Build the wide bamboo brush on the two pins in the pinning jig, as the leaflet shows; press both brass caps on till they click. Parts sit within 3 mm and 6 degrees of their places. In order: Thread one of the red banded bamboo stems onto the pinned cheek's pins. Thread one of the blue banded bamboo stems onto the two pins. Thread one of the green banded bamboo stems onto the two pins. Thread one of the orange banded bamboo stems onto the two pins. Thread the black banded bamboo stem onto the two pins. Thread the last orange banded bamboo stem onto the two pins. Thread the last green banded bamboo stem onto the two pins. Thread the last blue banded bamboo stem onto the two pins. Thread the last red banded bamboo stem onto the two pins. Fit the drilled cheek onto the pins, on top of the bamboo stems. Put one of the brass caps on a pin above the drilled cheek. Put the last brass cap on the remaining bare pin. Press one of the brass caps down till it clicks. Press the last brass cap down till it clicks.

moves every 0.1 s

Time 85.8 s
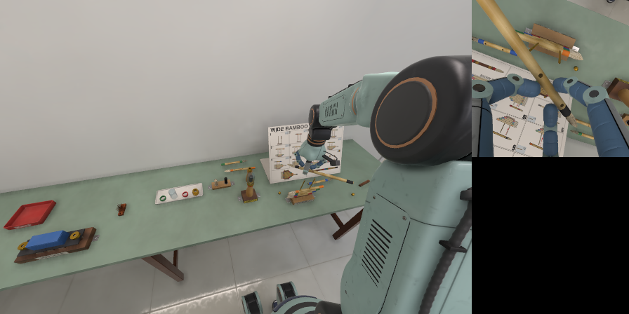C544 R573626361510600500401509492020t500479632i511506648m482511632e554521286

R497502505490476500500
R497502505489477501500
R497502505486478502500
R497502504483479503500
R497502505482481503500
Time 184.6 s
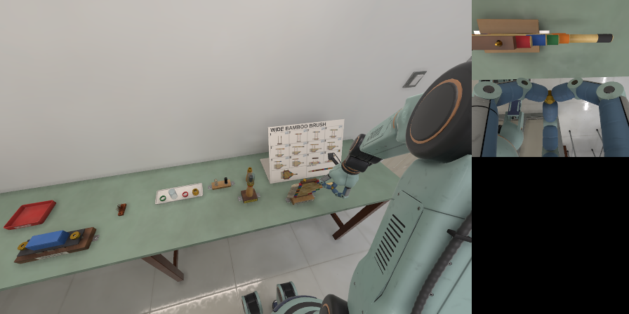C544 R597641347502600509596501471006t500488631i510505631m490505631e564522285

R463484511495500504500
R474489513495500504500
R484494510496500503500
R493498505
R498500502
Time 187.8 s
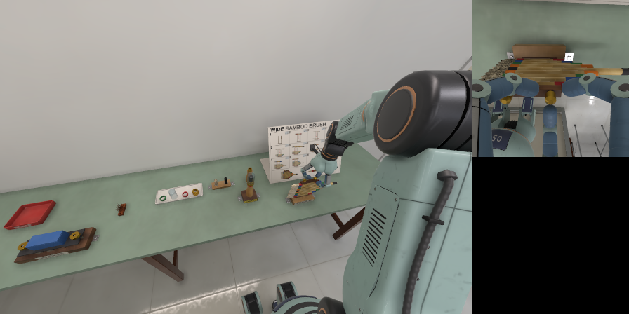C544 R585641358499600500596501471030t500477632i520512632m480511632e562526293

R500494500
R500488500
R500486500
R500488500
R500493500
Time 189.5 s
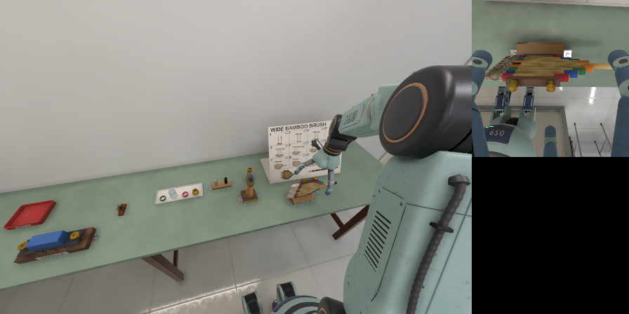C544 R585635358499600500596501471142t500419646i570540647m430540647e561524291

R500502500m499501500
R500510501
R500520501
R500531501
R499538501500500499500
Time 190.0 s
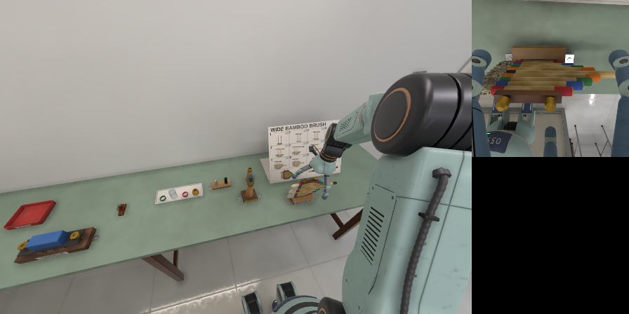C544 R585645358499600500596501471142t500418647i571541647m429541647e562527295

R499539502
R500536502
R500527500
R500518499
R500513500
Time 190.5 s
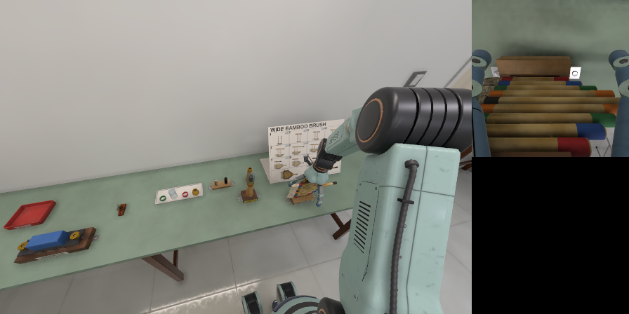C544 R585659359500600500596500471142t500418647i571541647m429541647e565534303

R500514499
R500518499
R499520499
R499521498
R499519498
R499513499
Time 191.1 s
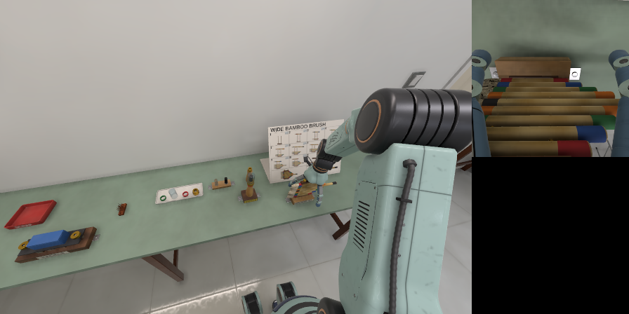C544 R585660360500600501596500471142t500418647i571541647m429541647e565535305

R499506499
R498498499
R495493498
R486493496
R477496495
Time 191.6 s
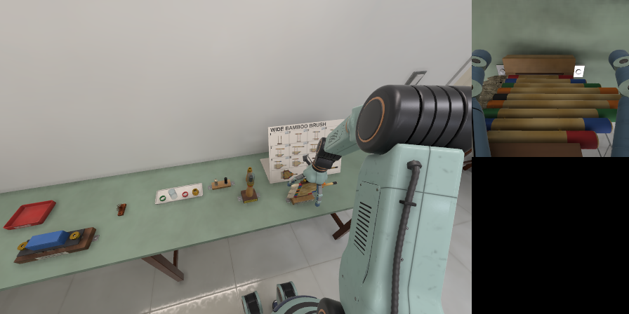C544 R582658358500600500596500471142t500418647i571541647m429541647e563533302

R474499495
R477502495
R487506497
R495510499
R499512500
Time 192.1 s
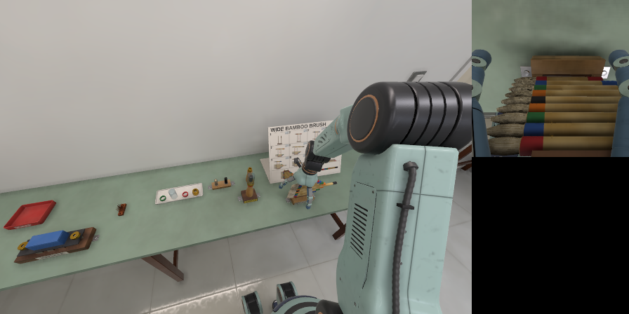C544 R573659356500600500596500471142t500418647i571541647m429541647e559532301

R500514500
R500517499
R500520499
R500521499
R500519498
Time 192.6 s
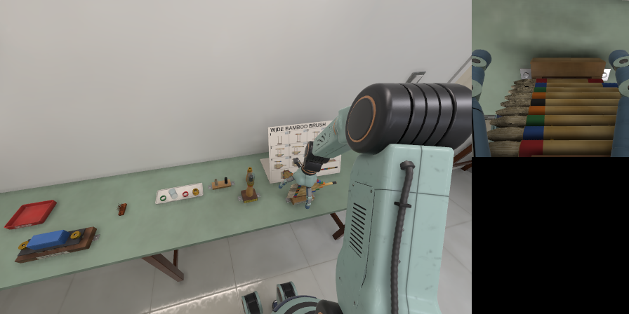C544 R573660358500600501596500471142t500418647i571541647m429541647e559532303

R500512498
R501505499
R505499501
R510495502
R515495503
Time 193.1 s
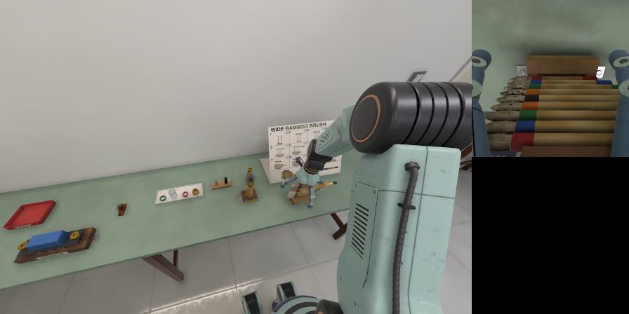C544 R576658357500600500596500471142t500418647i571541647m429541647e560532301

R516498503
R509500502
R503500501
hold
hold
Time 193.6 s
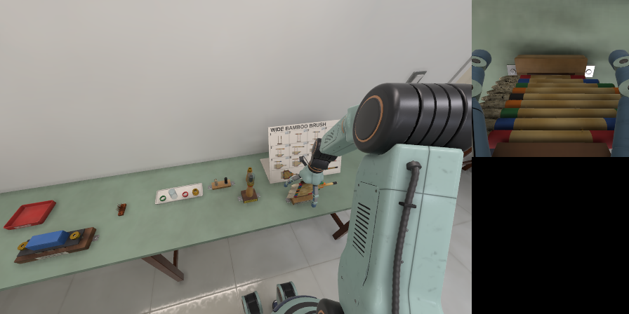C544 R579658358500600500596500471142t500418647i571541647m429541647e562532301

R500492500
R500483500
R500472500
R500463500
R500458500499501500500
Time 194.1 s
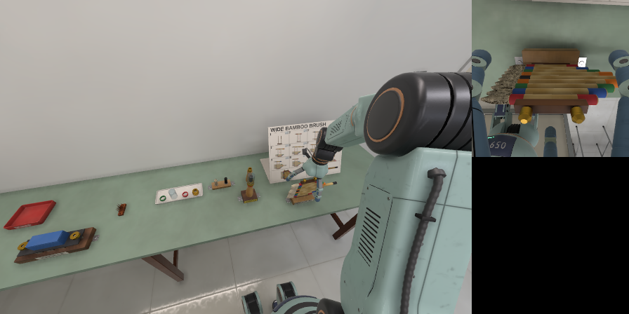C544 R579644358500600500596500471142t500418647i571541647m429541647e560527295

R500457499500501500500
R501461492504500498500
R503469484508500497500
R504478477512500496500
R505486474514500495500
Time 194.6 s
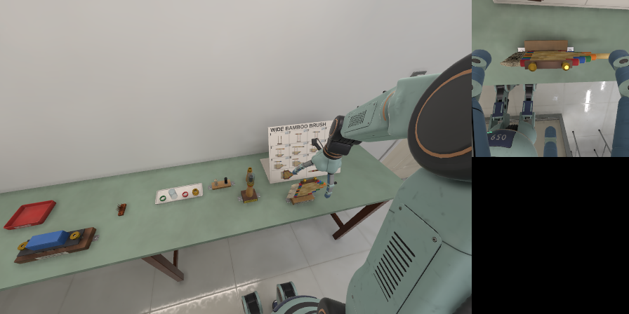C544 R581627350505599515596500471142t500418647i571541647m429541647e555517277

R505490473514500495500
R505492475513500495500
R504494481509500496500
R503496488506500498500
R501498495503500499500
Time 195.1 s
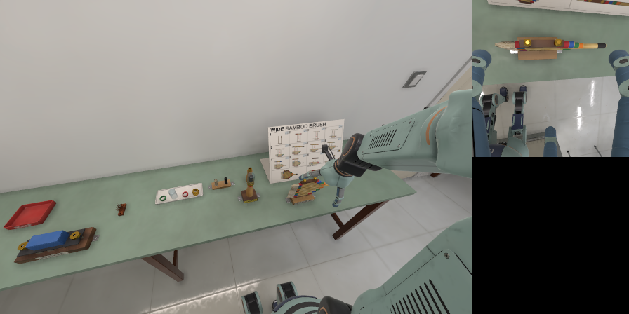C544 R583623341511594533596499471142t500418647i571541647m429541647e550511258

hold
hold
hold
hold
hold
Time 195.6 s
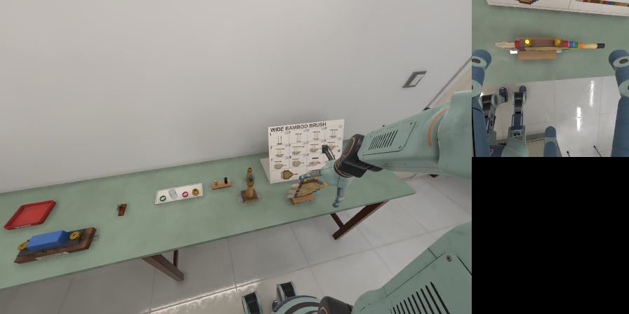C544 R583623340511594533596499470142t500418647i571541647m429541647e549511257

hold
hold
hold
hold
hold
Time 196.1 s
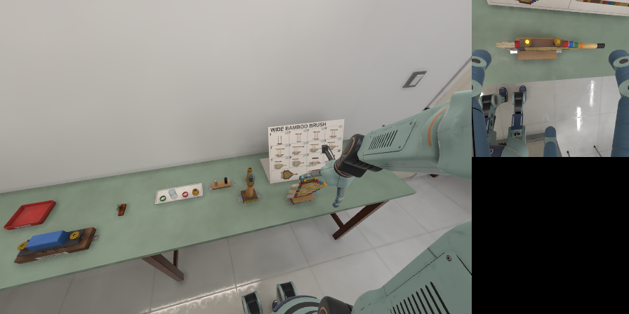C544 R583623340511594533596499470142t500418647i571541647m429541647e549511257

done
